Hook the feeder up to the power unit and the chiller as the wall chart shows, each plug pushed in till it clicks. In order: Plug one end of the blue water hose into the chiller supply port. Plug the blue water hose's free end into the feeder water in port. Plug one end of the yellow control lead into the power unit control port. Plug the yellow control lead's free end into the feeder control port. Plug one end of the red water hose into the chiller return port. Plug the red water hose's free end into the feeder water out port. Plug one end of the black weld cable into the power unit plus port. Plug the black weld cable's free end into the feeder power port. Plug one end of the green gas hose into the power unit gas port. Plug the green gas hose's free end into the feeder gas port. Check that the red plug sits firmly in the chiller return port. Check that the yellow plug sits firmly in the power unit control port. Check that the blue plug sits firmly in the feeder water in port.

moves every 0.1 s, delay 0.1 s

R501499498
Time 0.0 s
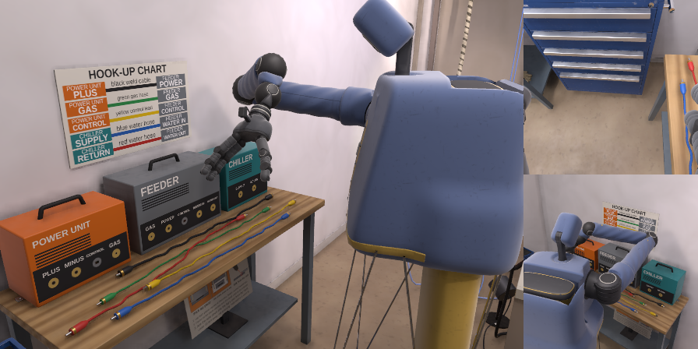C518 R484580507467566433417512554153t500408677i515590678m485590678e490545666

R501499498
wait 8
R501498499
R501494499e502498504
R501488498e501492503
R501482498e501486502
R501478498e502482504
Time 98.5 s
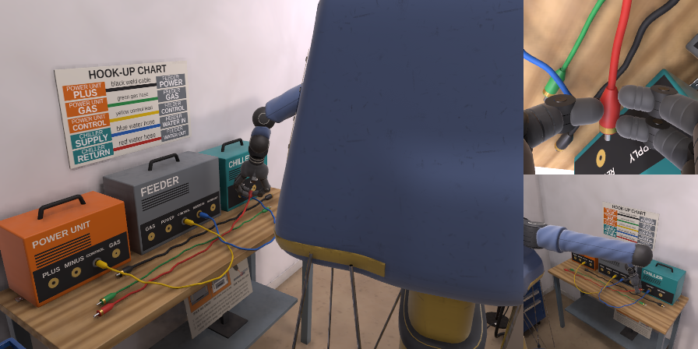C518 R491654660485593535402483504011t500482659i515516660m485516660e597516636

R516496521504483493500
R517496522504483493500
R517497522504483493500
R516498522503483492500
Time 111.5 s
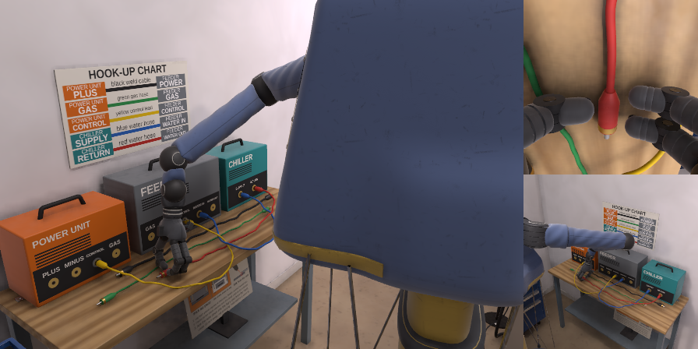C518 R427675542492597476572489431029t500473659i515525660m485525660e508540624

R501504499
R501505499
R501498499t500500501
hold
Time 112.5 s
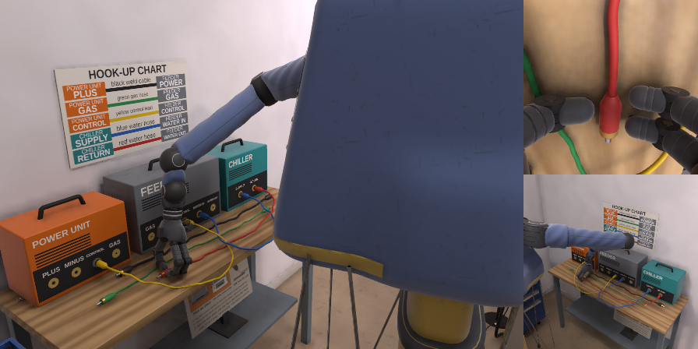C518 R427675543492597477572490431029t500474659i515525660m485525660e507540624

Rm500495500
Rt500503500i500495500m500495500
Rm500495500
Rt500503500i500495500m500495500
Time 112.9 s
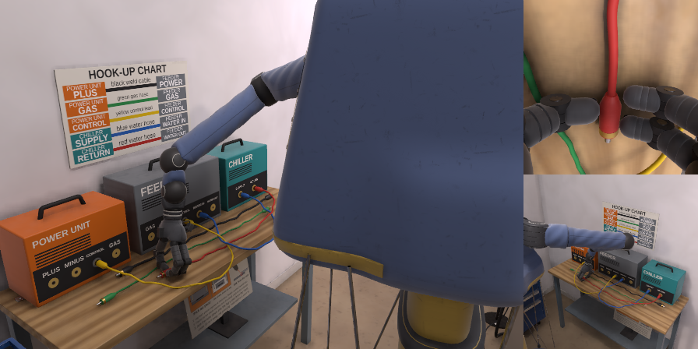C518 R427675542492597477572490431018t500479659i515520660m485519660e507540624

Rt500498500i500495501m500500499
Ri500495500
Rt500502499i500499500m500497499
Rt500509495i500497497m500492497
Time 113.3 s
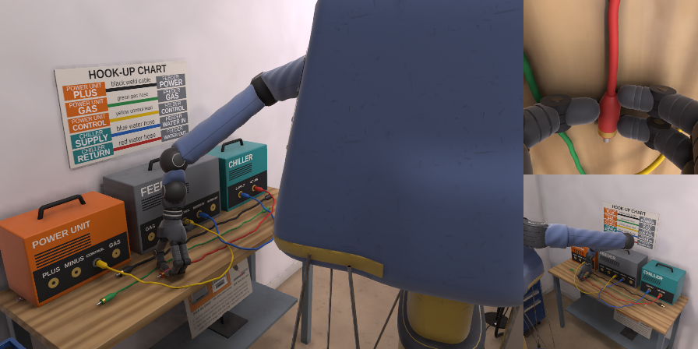C518 R427675542492597477572489431015t500478659i515514660m485517660e507540624

Rt500514492i500493495m500489495
Rt500514492i500491494m500489494
R501494500t500513494i500490495m500488495
R502484501m500488494
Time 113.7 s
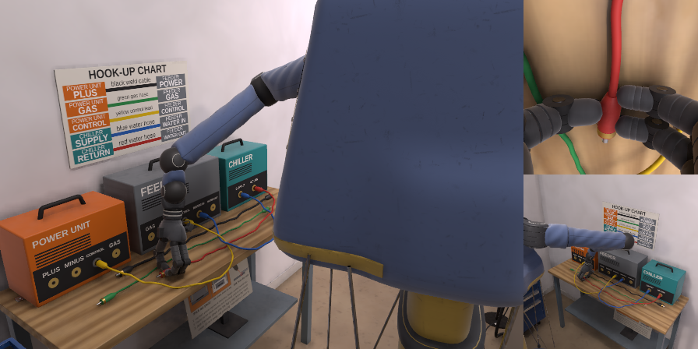C518 R427676542492597477572489431011t500481657i515514659m485515660e507540624

R503474504501504501500t500513493
R506468508503510503500t500514493i500489495m500487494
R508467512506514505500
R510470515508515507500
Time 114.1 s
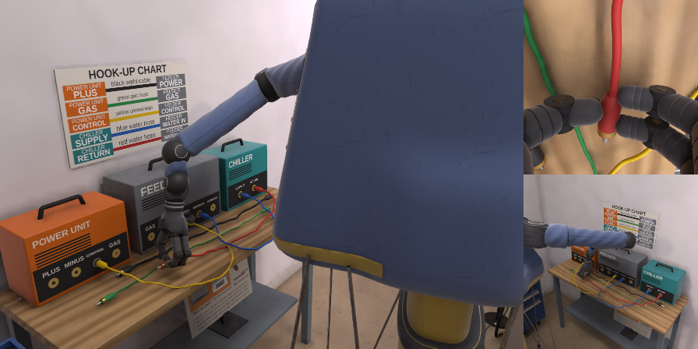C518 R428667545488597479568492427011t500482658i515514659m485515660e512536627

R512476518509515508500
R512482520510514508500e521491509
R513485522510514508500e518492506
R514488524510515508500
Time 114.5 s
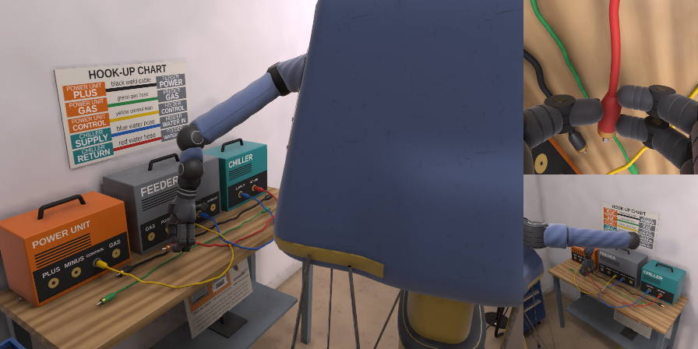C518 R432657553475597495551509414011t500482658i515514660m485515661e522531631

R516491528510516507500
R518494532508516506500
R520496538506517505500e529497508
R523498544502519503500e536494509
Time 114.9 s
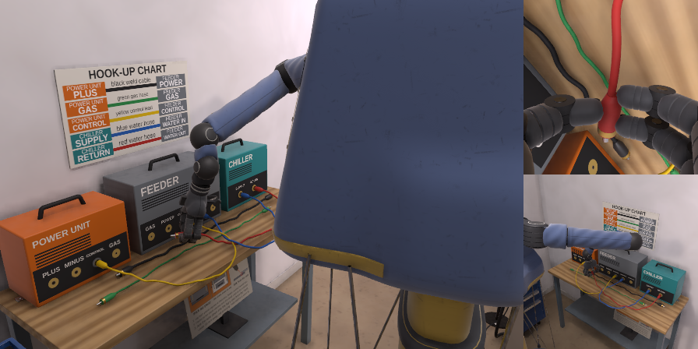C518 R438653565466593514529524407011t500482658i515514660m485515661e530530634

R523498548499519502500e542493508
R524499549498519502500e546493508
R524499549498519502500e545492507
R524498549498520502500e543493505
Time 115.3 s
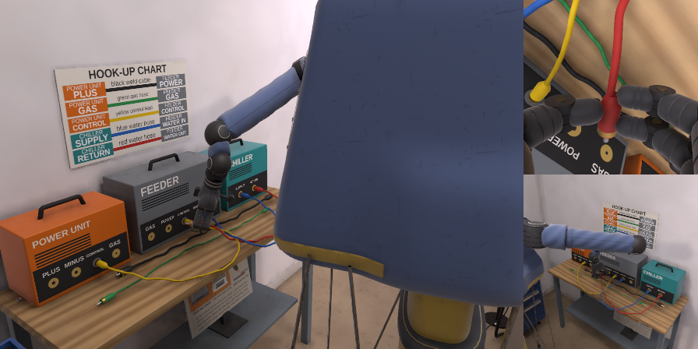C518 R447653585467592523502525403011t500482658i515514660m485515661e546527637

R523498549497519502500e545492505
R524498549495518501500e545490503
R523499548492516501500e544488501
R520500547489515500500
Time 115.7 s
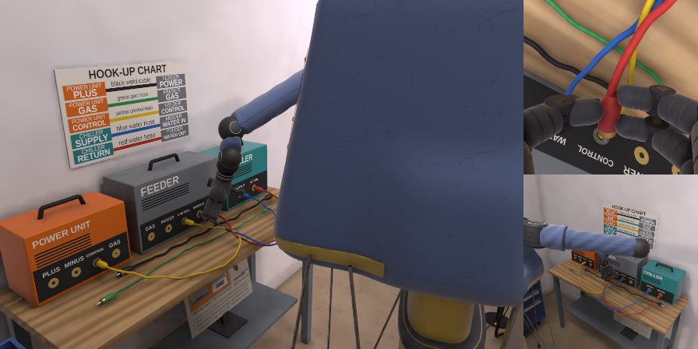C518 R457653606472592526475519405011t500482658i515514660m485515661e564523639

R517503545488515499500
R515505546489515499500
R510511543491515499500
R503517535494514499500
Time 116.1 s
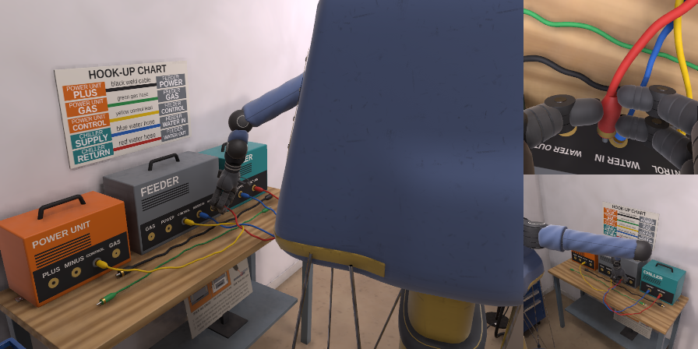C518 R465655626477596517454504411011t500482658i515514660m485515661e577520639

R497519524497511499500
R494516514
R495510507
R498504501501500500500
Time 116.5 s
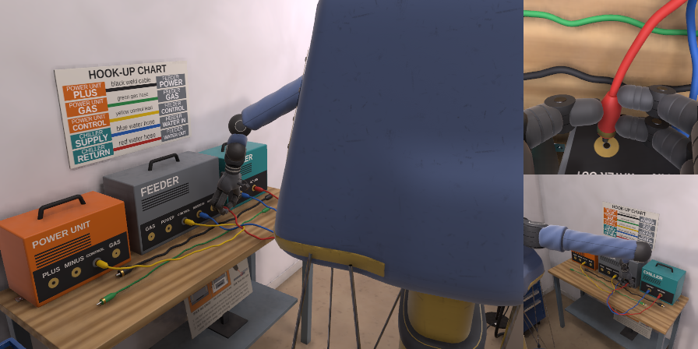C518 R465663637480597514441500419011t500482658i515514660m485515661e574522639

R500499499
hold
R501498499500500500500
hold
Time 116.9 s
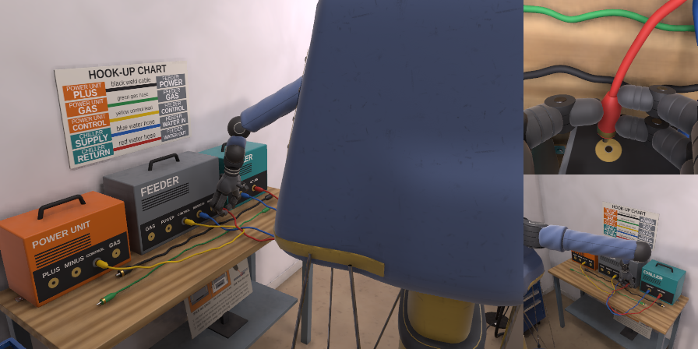C518 R464664638481597515440500420011t500482658i515514660m485515661e574523639

R500498499
hold
hold
R500498499500499500500
R497498500500497499500
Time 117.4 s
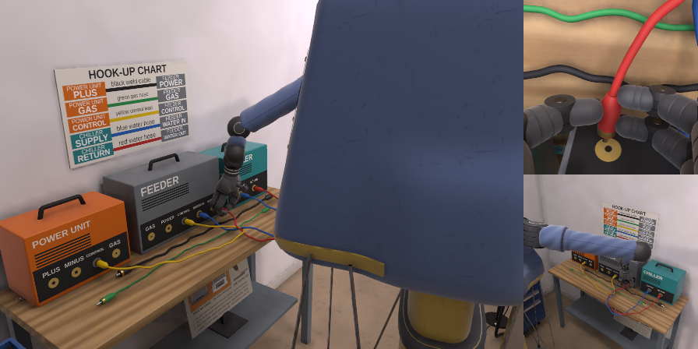C518 R464664638481597515440500420011t500482658i515514660m485515661e573523639

R495498501500495499500
R495497502501495499500
R496497503501496499500
R496498503
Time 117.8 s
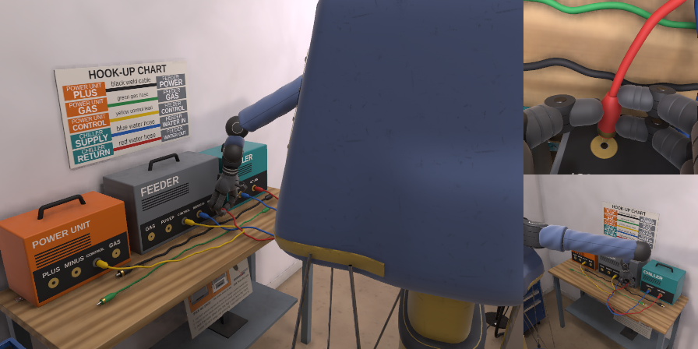C518 R462664639481597514445501417011t500482658i515514660m485515661e572523639

R496498503e492500500
R496498502e491500500
R495498502500500500500e492501500
R495498502e494502500
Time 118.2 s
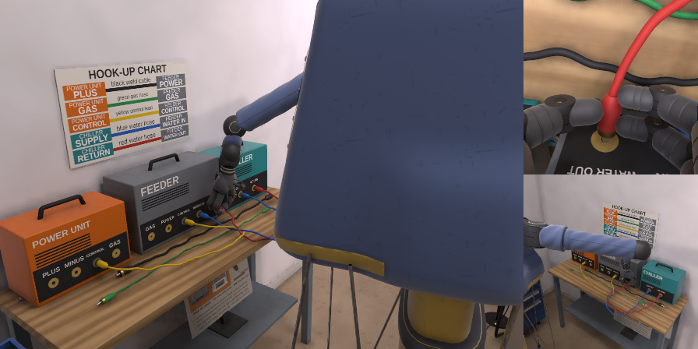C518 R460664640481597514446502416011t500482658i515514660m485515661e569523639

R495498503
R494498503
R494498503
R493498503
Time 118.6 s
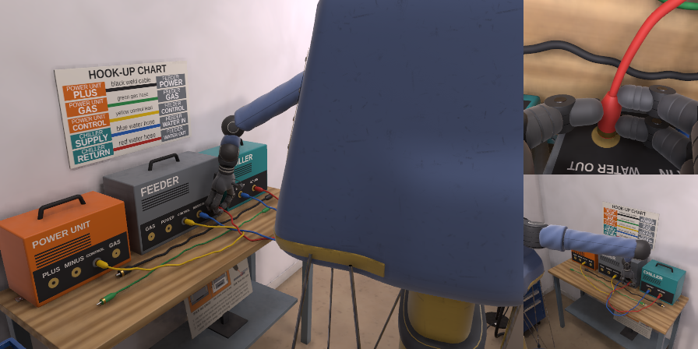C518 R459664641482597514446501416011t500482658i515515660m485515661e568523639

R492497504
R491497505
R492498505
R491497506
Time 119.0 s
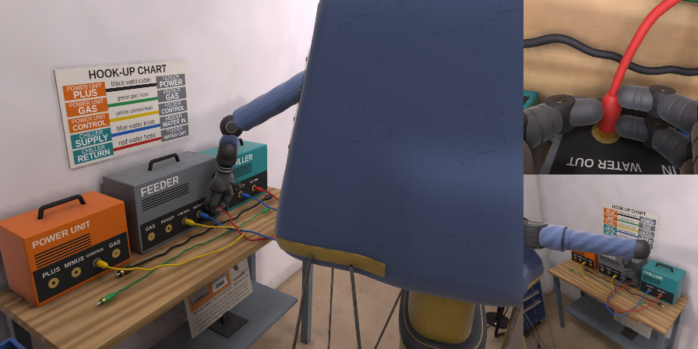C518 R458664642482597513446502416011t500482658i515515660m485515660e566523639

R500498499
hold
hold
hold
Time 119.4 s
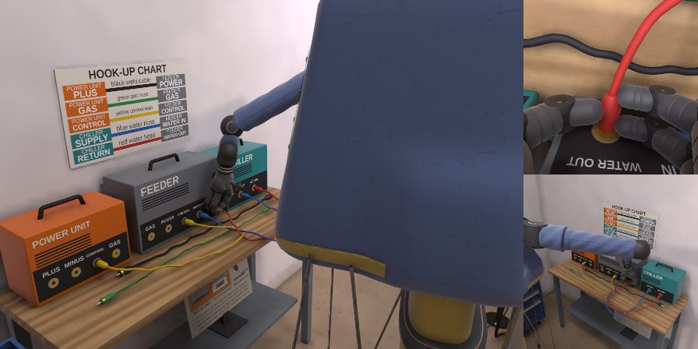C518 R458664642481597514446502416011t500482658i515515660m485515660e567524639

hold
hold
R500497498
R501497498
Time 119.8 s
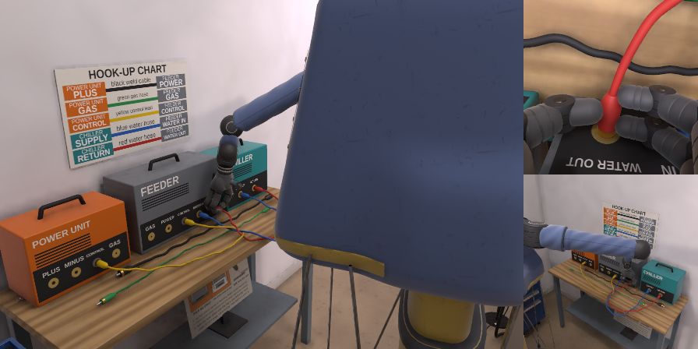C518 R458664642481597514446501416011t500482658i515515660m485515660e567524639

hold
R501498498
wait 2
Rt500513493i500490495m500488494
Rt500505497i500498497m500497497
Rt500496499i500507499m500506499
Rt500492501i500509500m500509500
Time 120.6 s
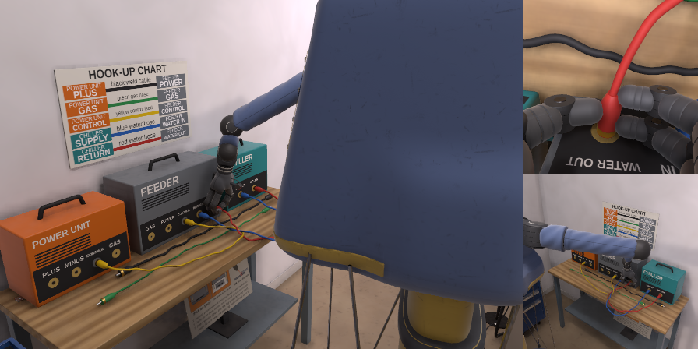C518 R458664642481597514446501416012t500482658i515516660m485515660e567523639

Rt500491501i500509501m500510500
Rt500495501i500505501m500506500
Rm500502500
hold
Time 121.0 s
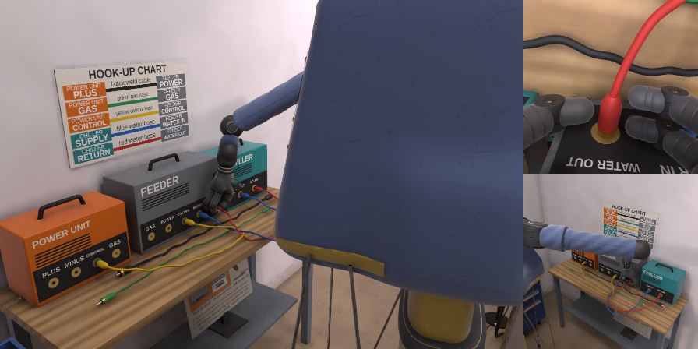C518 R458664642481597514446501416029t500473659i515524660m485525660e567523639

R502494496t500501500
R505486491
R503479481501500501500
R497477469504501502500
R489479460506502504500
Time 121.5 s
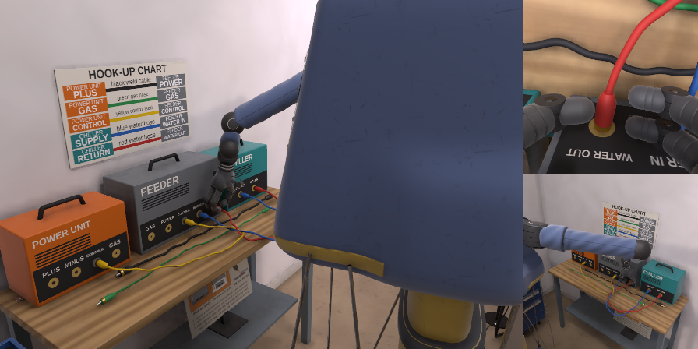C518 R459660638481597514446501416028t500474659i515524660m485525660e570522639

R481485455508502505500e481503500
R475491454508501506500e473505500
R471495454506500506500
R471497455503500506500
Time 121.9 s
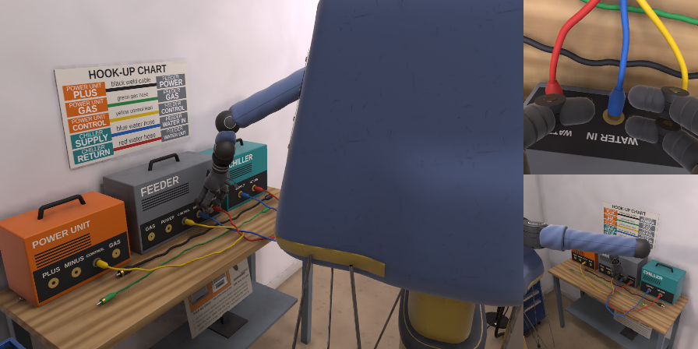C518 R451653621474593524444506417028t500474659i515525660m485525660e563523639

R470498455500500505500
R471499455498499504500e465509495
R469498455497499503500
R468498456497499502500
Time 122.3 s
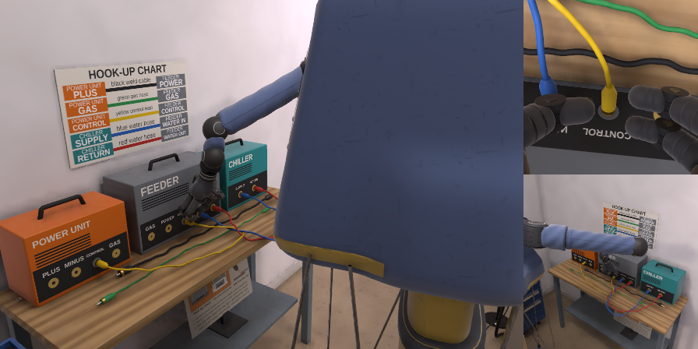C518 R439653603468591526444503417028t500474659i515525660m485525660e549527638

R470499457497499502500
R469498456497499502500e461509490
R469498456497499501500e458508488
R469498456498500500500e452506485
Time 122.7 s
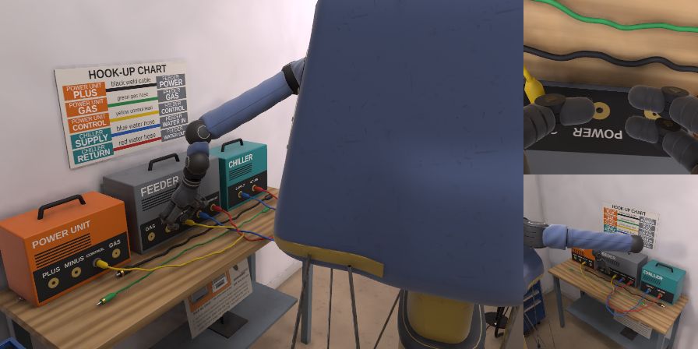C518 R425653585465591521445498417028t500474659i515525660m485525660e532531634

R469499455500501498500
R468500456502502496500
R469503456504503495500
R472506459505503495500e434509463
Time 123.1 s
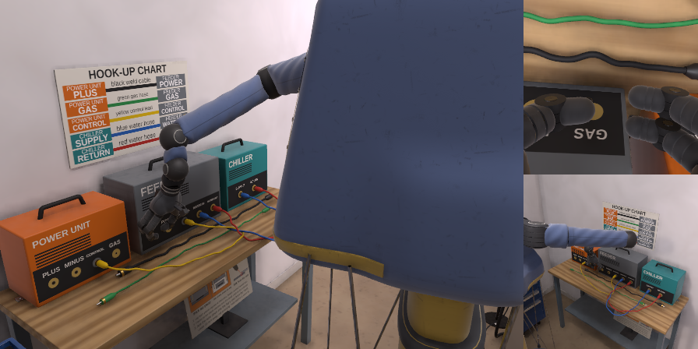C518 R412653567467592521444499417028t500474659i515525660m485525660e508534625

R476509464505503497500e445510465
R482510473e463510473
R490511482
R495508491501500500500
